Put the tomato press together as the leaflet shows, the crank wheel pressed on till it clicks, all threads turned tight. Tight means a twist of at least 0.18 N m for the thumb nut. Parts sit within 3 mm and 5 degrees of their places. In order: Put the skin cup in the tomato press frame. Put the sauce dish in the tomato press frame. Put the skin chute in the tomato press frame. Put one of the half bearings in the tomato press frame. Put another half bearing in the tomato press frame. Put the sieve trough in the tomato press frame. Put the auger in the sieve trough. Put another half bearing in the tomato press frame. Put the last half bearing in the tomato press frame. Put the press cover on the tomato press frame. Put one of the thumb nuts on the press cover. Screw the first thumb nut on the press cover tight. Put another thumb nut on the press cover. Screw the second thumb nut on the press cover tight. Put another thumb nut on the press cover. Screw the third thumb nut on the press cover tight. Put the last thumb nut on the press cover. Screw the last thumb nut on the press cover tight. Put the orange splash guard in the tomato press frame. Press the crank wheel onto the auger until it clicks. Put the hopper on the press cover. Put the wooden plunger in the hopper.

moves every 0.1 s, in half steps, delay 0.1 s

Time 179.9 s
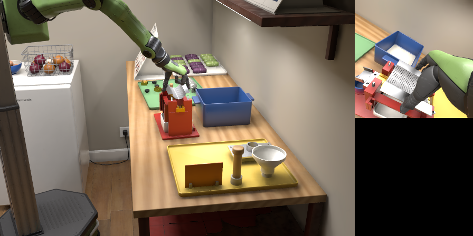C525 R498647645499599514598498518063t515493624i515597626m506545565r490542557e425549620

R499502504498500499500
R497506505495498497500
R497512505492498500500
R499516504492500500500
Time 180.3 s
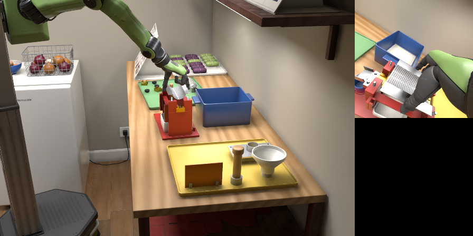C525 R498649646500599511598498519063t514493624i515597626m506545565r490542557e426549622

R501518504492502502500
R501516504494502502500
hold
Rt501507502
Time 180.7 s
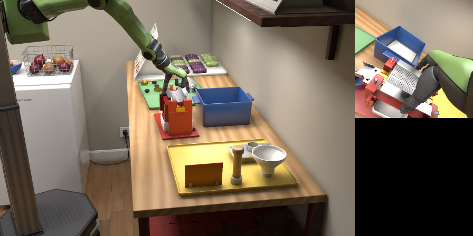C525 R498652647499600507598500518063t514493624i515597626m506545565r490542557e428549626

hold
hold
R501500502
R501510502e501510502
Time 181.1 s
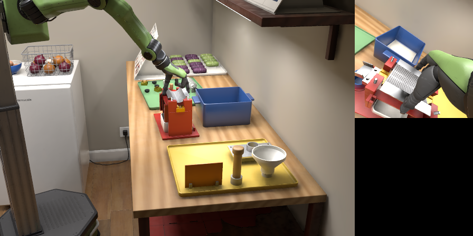C525 R498652647499600507598500518064t515493624i515597626m506545565r490542557e428549626

R500526500e501526502
R500538500e500538500
R502536499e500538500
R502524499e501526502
